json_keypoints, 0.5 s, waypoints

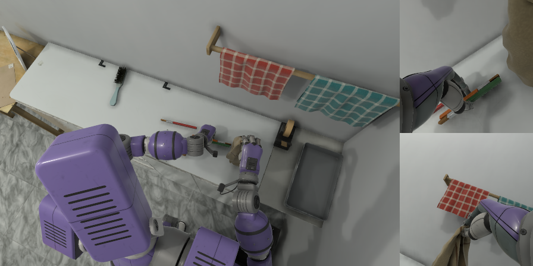R 460 -155 1097, 72 29 -63, 66 -1 75, 0, tips 15 42 125, 22 51 126, 5 48 126, -13 47 121. L 499 7 832, 0 -2 -100, -100 -5 0, 16, tips 15 -29 125, 21 -60 126, 4 -60 125, -12 -58 122. Base. Camera 144 -190 1965, 30 21 -93, 39 -92 -8
{"right": {"points": [373.5, -190.2, 1171.8, 453.7, -154.8, 1089.2, 466.8, -154.9, 1104.3], "thumb": [15.4, 41.6, 124.9], "index": [22.2, 51.1, 125.9], "middle": [5.2, 47.8, 126.1], "ring": [-12.8, 47.0, 121.1]}, "left": {"points": [498.2, 9.4, 952.0, 480.8, 6.3, 831.9, 516.4, 8.1, 832.0], "thumb": [15.0, -29.0, 124.9], "index": [20.8, -59.7, 125.5], "middle": [4.0, -59.8, 124.8], "ring": [-12.2, -57.6, 122.3]}, "base": [0.0, 0.0, 0.000]}

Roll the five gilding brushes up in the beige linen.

{"right": {"points": [373.5, -190.2, 1171.4, 453.7, -154.8, 1088.8, 466.8, -155.0, 1103.9], "thumb": [17.5, 64.0, 115.3], "index": [19.7, 36.9, 119.9], "middle": [4.9, 40.5, 122.4], "ring": [-12.8, 47.4, 121.1]}, "left": {"points": [490.9, 62.9, 956.0, 481.1, 60.3, 835.9, 501.9, 61.1, 836.0], "thumb": [14.6, -42.4, 120.8], "index": [20.6, -51.2, 123.2], "middle": [4.1, -59.0, 124.5], "ring": [-11.9, -54.5, 121.2]}}
